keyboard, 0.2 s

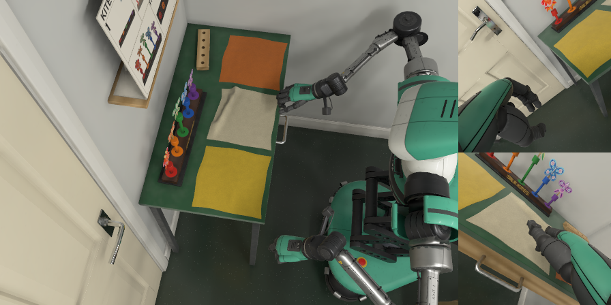R 207 1471 919, -17 98 4, -97 -17 18, 0, tips 64 96 80, 23 81 105, 5 84 111, -13 78 106, -30 78 104. L 144 1360 343, 0 100 -1, 97 0 -23, 26, tips 15 -26 124, 24 -67 126, 7 -67 125, -10 -41 66, -21 -39 60. Base. Camera 2293, -2 89 45, 100 2 0

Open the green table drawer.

R> d7 f30 s5 i1 j7 little 0 3 1 L> x1
